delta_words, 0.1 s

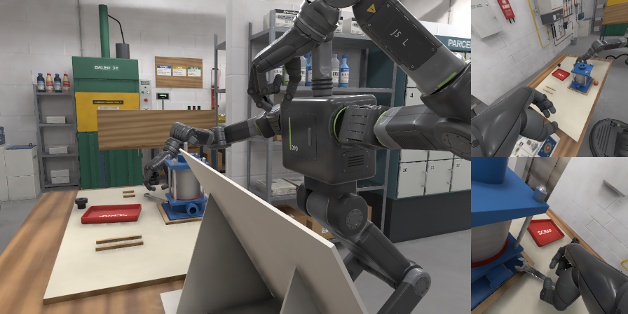R -256 294 1081, 0 99 -11, -76 -7 -64, 10, tips 18 29 106, 18 65 108, 6 44 74, -10 40 66, -21 39 60. L 76 0 627, 9 93 37, 97 0 -24, 14, tips 15 -32 125, 24 -62 125, 6 -61 125, -10 -40 66, -21 -39 59. Base. Camera 343, 0 16 99, 100 -1 0

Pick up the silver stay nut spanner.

R right 1 up 8 near 1 tipaway 1 tipleft 1t500500500i500500500m500499499r500500499l500500500 L right 0 open 1t500500500i500500500m500500500r500500500l500500500 B500500500
